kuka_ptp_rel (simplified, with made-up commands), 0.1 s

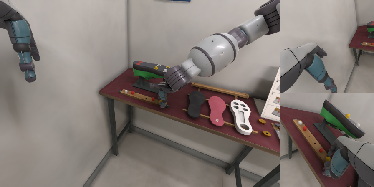R joints 86 50 -120 119 24 -78 123, 538 -232 11, 0 0 -100, 87 -50 0, 10, tips 24 36 133, 26 80 135, 9 54 92. L joints 34 31 -3 136 32 -115 26, 537 270 336, 0 0 -100, -100 0 0, 119, tips 21 13 152, 30 -130 154, 6 -130 154. Torso joints 554. Base. Camera 86 195 497, 69 -43 -58, -50 -86 4

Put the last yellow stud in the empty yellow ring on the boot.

R: GRIP(6.1)
R: SET_index({index_x 0.1, index_y -2.3, index_z 0.2})
